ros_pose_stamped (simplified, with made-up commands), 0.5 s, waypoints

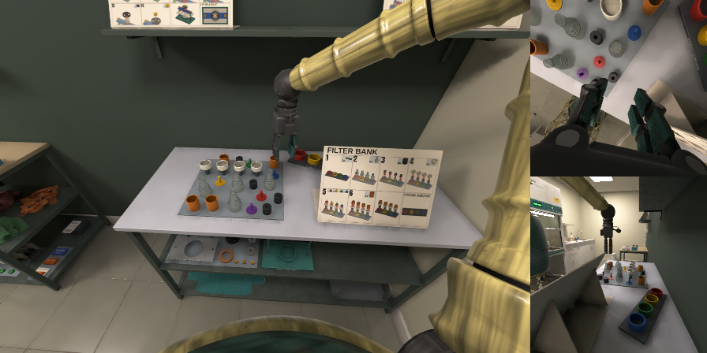R 712 -221 249, -1 0 -100, 0 -100 0, 46. Base. Head -13 40. Camera 133 -19 644, 75 -17 -64, -22 -98 0
pose: {position: {x: 0.7116, y: -0.2213, z: 0.2488}, orientation: {x: 1.000, y: 0.000, z: -0.003, w: 0.000}}
gripper: {position: 0.0463}
base: {forward: 0.0000, left: 0.0000, turn_left: 0.000}
head: {pan: -0.224, tilt: 0.700}

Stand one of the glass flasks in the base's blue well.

pose: {position: {x: 0.7928, y: -0.1907, z: 0.1452}, orientation: {x: 1.000, y: 0.000, z: 0.000, w: 0.000}}
gripper: {position: 0.0465}
base: {forward: -0.0001, left: 0.0000, turn_left: 0.000}
